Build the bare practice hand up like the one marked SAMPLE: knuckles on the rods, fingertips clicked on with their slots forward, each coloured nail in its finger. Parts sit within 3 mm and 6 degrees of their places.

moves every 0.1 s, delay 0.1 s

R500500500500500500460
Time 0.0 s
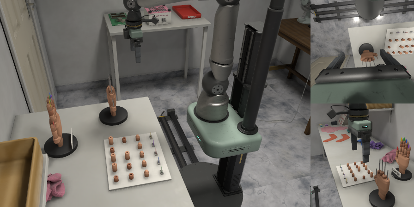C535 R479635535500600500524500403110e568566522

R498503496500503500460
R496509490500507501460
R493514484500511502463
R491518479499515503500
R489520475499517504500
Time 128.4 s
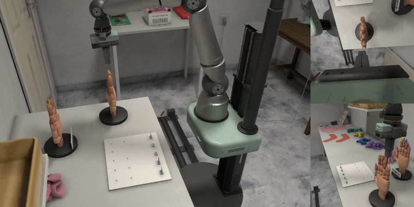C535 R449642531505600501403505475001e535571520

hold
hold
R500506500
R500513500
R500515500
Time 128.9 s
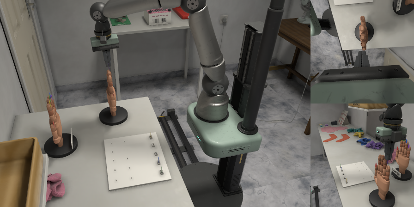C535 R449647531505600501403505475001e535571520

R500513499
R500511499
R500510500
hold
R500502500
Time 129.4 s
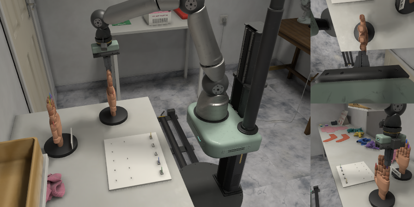C535 R449651530505600501403505475001e534571520

hold
R500500500
R500500500500500500515
hold
hold
hold
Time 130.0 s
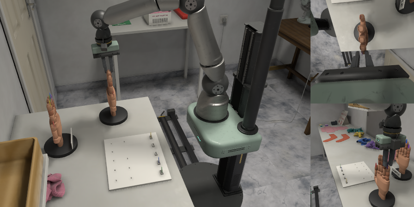C535 R449651530505600501403505475016e534571520

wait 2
R500486500
R501474497
R509472485
R518478470500501501500
R524490461
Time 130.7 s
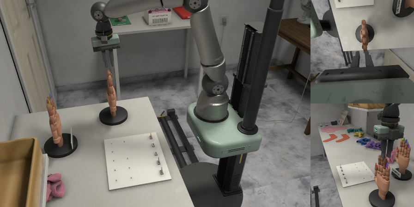C535 R453640524504600501403504476016e540569519

R526502458
R526510456
R527513457
R526516458499501501500
R526518459
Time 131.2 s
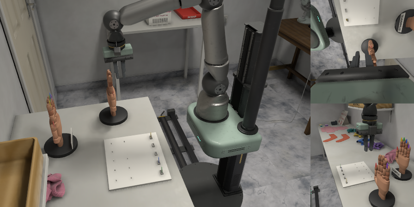C535 R470647498503600501403503477016e553567518

R525519460
R524520459500500500500
R525521460
R525523460
R524525461499501501500
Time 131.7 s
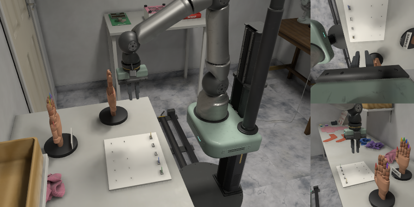C535 R484659475502600501403503477016e556566516

R523526462
R523527463
R522530464
R521532465500500501500
R520533467
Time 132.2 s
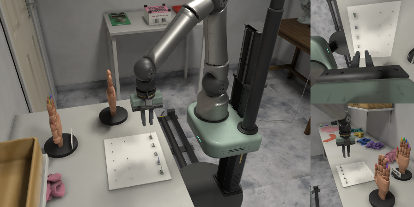C535 R495674457501600501402501478016e551568509

R519535470
R516536473499501500500
R511531481
R507523489e486506489
R504512495499500501500e492503496
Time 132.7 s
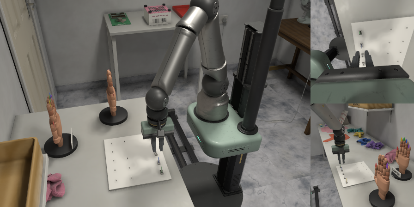C535 R503692444501600500402501479016e541572499

hold
hold
hold
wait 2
R500509500
R500518500
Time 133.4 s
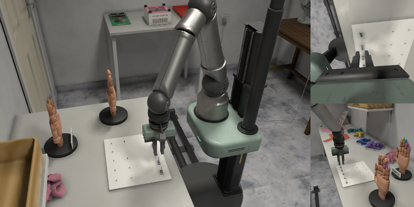C535 R503692444500600500402500479016e540572498

R499519500
R500515500
R500509499
R500503499
hold
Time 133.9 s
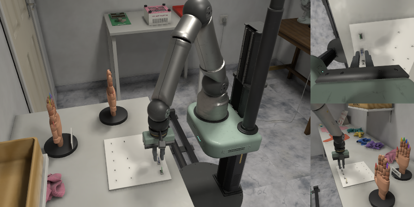C535 R503700444500600500402500479016e536574495

R500499500500500500484
R500500500
hold
R500500500
hold
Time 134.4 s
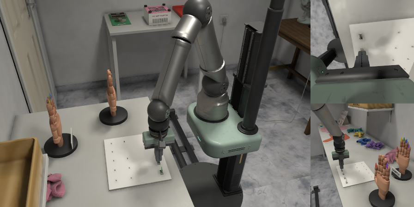C535 R503700444500600500402500479001e536574495

hold
R500488500
R499475501
R497463505
R493457511
R489455518501500499500
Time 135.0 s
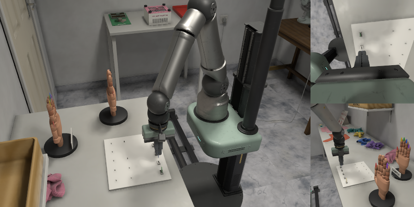C535 R502688446500600500402500479001e545570503

R485457523501499499500
R482461527500499499500
R481463530
R479466533501500499500
R478468534
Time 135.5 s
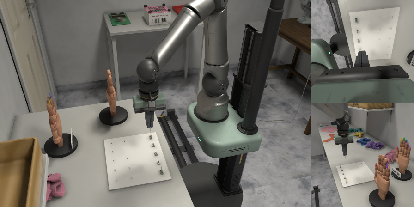C535 R493665460501600500402501478001e555567513

R477470535
R477471536500499499500
R476473537
R475475538
R475477538
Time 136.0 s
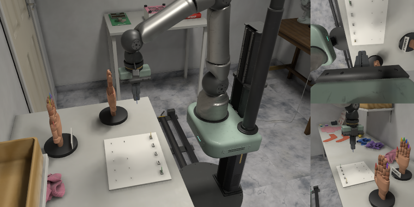C535 R480648480503600500403503477001e557566517

R475479539501500499500
R474481540
R473482541
R473485542500499500500
R473489542
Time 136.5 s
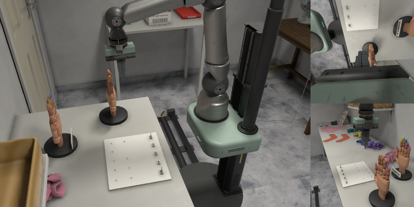C535 R464636505504600500403504476001e550567518

R473494542501499499500
R475498540
R479504532
R486507522
R493505511
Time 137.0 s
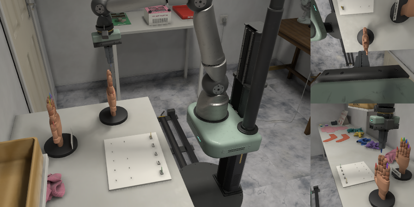C535 R452636523505600501403505476001e538570519

hold
hold
hold
R500507500
R500513500
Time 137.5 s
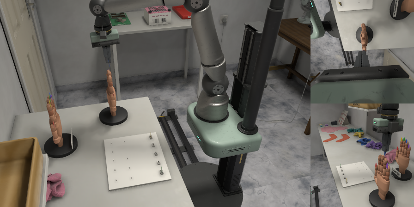C535 R451637525505600501403505476001e538570520

R500515500
R499513499
R500512499
R500510500
R500505500
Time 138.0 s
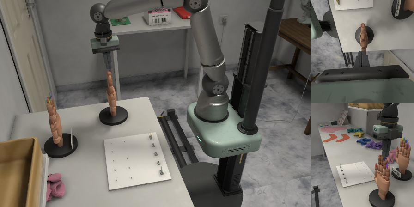C535 R451644525505600501403505476001e537570519

R500502500
hold
hold
R500500500500500500515
hold
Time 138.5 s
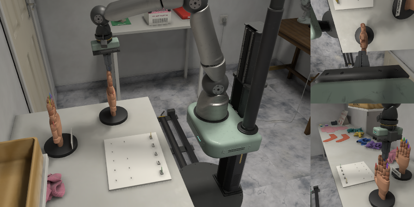C535 R451645525505600501403505476016e537570519

hold
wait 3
R500486500
R502475497
R511481481
R520496464
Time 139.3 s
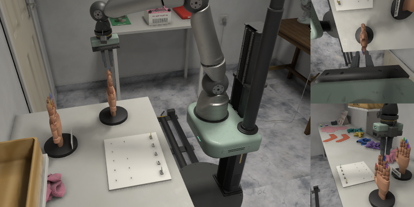C535 R453638521505600501403505476016e540569519

R525507457500501501500
R526514457
R525518458
R525520457
R525521458
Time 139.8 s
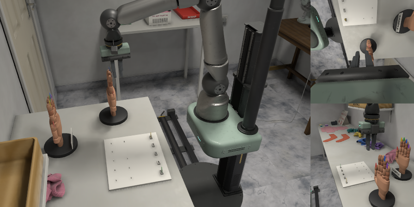C535 R467646497504600501403504476016e551567517

R524522459499501501500
R523522459
R524523459
R524524460
R524524460
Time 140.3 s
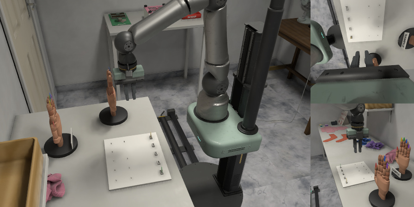C535 R480659475503600501403503477016e553567514

R523525460500501501500
R523526461
R523526461
R522527461499500501500
R522528462
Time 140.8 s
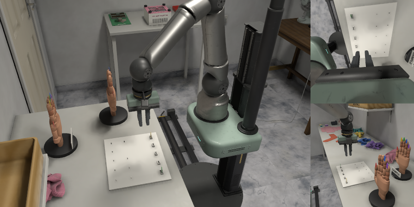C535 R492672455501600501402502478016e548568507

R522529463
R521530464
R520530466
R515525474499501501500
R510519483
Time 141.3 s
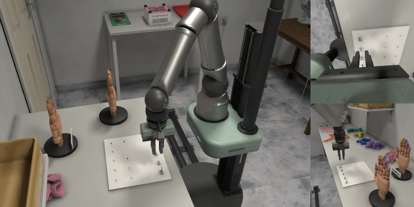C535 R504688435501600501402501478016e540573494

R505510492
hold
hold
hold
hold
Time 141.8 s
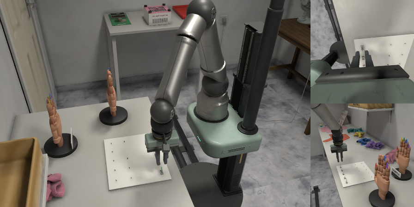C535 R506692432500600500402500479016e539574492

R500509500
R500518500
R500519499
R501515500e490506494
R500509500
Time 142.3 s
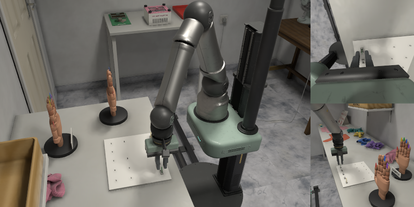C535 R506699432500600500402500479016e536577488

hold
hold
R500500500500500500484
hold
hold
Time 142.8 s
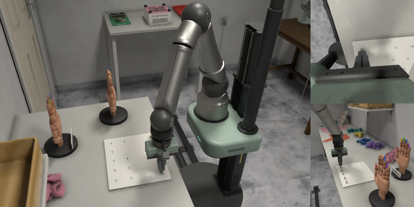C535 R506700432500600500402500479001e535577488

hold
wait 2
R500488499
R499474500
R497462506
R493455512
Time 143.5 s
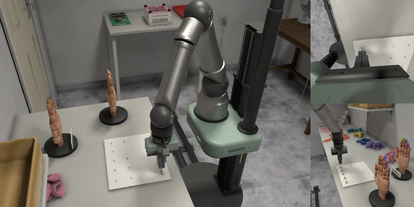C535 R505692432500600500402500479001e540574494

R489453519500499499500
R485456526
R481461531501500499500
R480465533501500499500
R478467535
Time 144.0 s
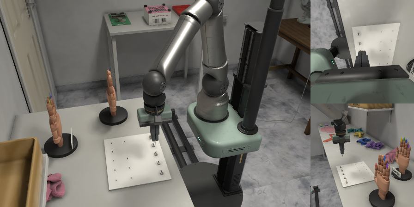C535 R496666447501600500402501478001e550568507

R477469538
R476472539500499499500
R476475539
R476476540
R475478542
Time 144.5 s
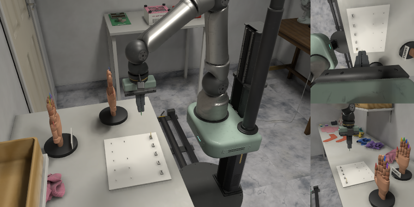C535 R483651469503600500403502477001e556566514

R474479542501499499500
R474481542
R474483543
R474485544
R473487544501500499500
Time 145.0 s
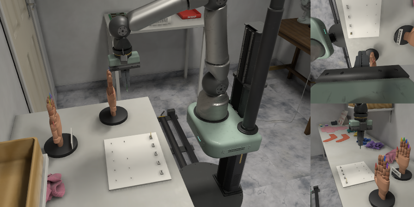C535 R468640493504600500403504477001e552567517

R473488545
R473491544
R474493542500499500500
R479496534
R486498525
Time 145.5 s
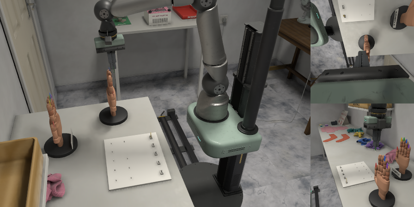C535 R455636514505600501403505476001e541569518

R493499513501500500500
hold
hold
hold
R500507499
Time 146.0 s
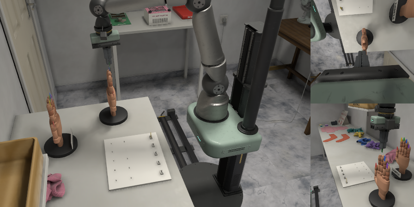C535 R452635519505600501403505476001e539569519

R500514499
R500515500
R500513500
R500512500
R499510500
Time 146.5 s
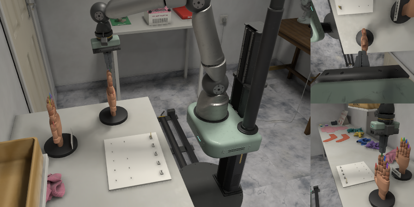C535 R452643519505600501403505476001e539570518

R500506500
hold
R500500500
hold
R500500500500500500515
hold
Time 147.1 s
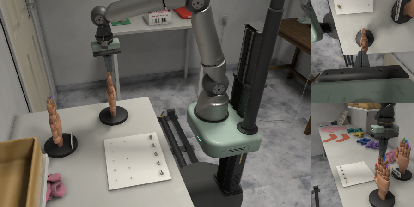C535 R452644519505600501403505476001e538570518

hold
hold
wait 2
R500487500
R502477498
R513486488
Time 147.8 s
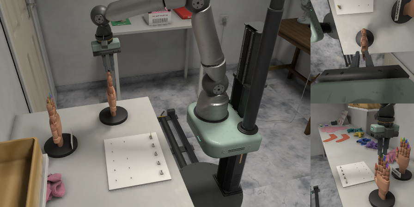C535 R452640519505600501403505476016e539569518

R525502477500500501500
R530517473500501501500
R530527473
R529532474499501500500
R529533475499500501500
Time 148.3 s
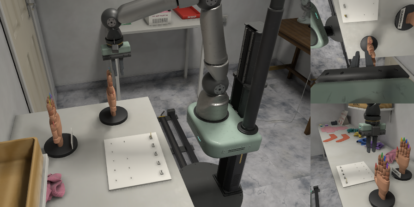C535 R466647506504600501403504477016e552567518

R527534476500500501500
R526535476500501501500
R526535476
R526536477
R524538478499501501500
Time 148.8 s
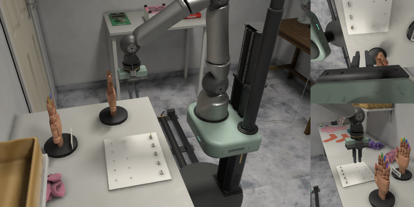C535 R481667493502600501403502478016e556566517

R523538479
R522539480
R520537482500500501500
R515531487
R510522492
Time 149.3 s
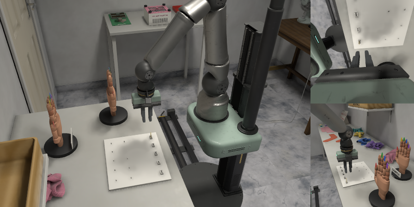C535 R494689482500600501402500479016e551567513

R505512496
hold
hold
hold
R499508500
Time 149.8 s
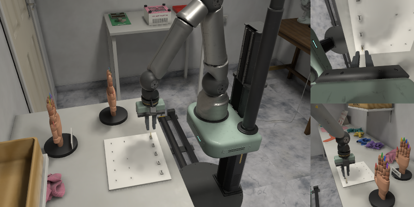C535 R495692481500600500402500479016e549568512

R499517500
R499519500
R500515500
R500509500
hold
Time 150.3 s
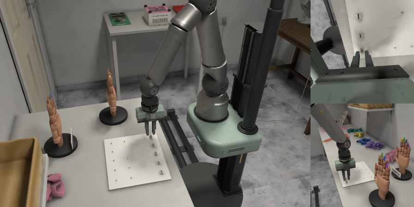C535 R495700481500600500402500478016e542570509

hold
R500499500500501500484
hold
hold
hold
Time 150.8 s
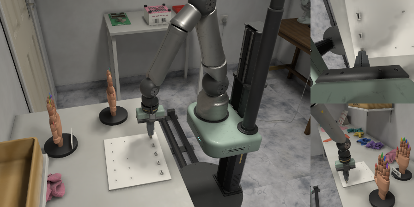C535 R495700481500600500402500479001e542569509

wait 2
R500489500
R500476500
R498464502
R494456504500499499500
R490452508
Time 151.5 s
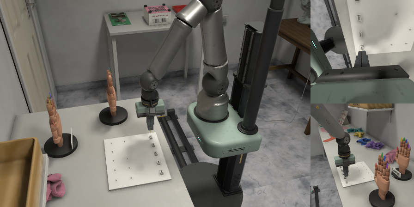C535 R494688481500600500402500479001e553567514

R486453511500499499500
R483455513
R480457516
R477460519501499499500
R474461520
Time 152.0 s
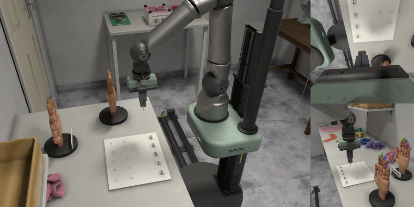C535 R485662489501600500403501478001e561566519

R472464521500500499500
R470466523500500499500
R468470525501499499500
R467473526501499499500
R465478527500499499500
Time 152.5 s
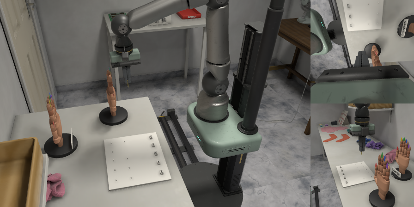C535 R469643501504600501403504476001e552567518

R465484528
R471492523
R480498516501500500500
R490501508
R497501502
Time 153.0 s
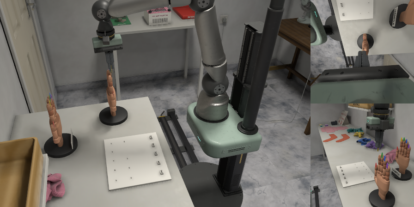C535 R454637513505600501403505476001e541569517

R500500500500500500500
hold
R500501500
R501507500
R501513499
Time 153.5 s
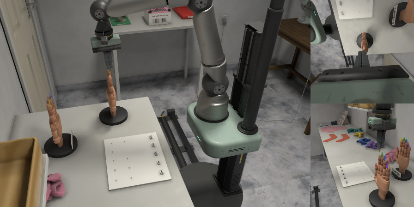C535 R453638513505600501403505476001e541569517

R500514499
R499513500
R499512500
R500510500
hold
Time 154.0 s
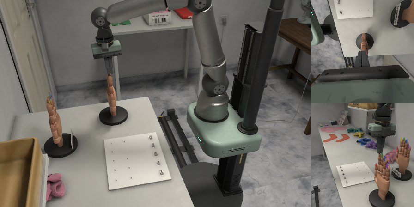C535 R453645513505600501403505476001e539570517

hold
R500500500
hold
R500500500500500500515
hold
hold
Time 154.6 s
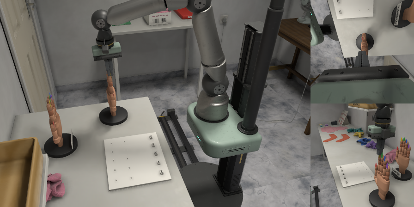C535 R454646513505600501403505476016e539570517

hold
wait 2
R500487500
R501474499500500500540
R509467494500500500540
R519465488500500500540
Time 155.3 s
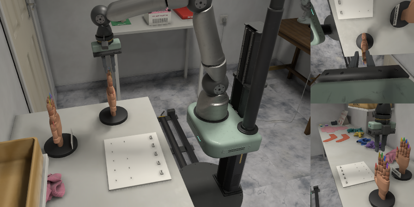C535 R455636512505600501403505476055e542569517

R529473481500500500540
R535484478500500499534
R530490481
R520492487
R510496493
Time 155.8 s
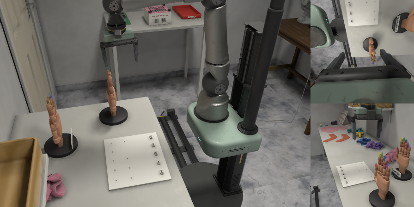C535 R470627503505600501403505476110e556566519

hold
R500500500
hold
hold
hold
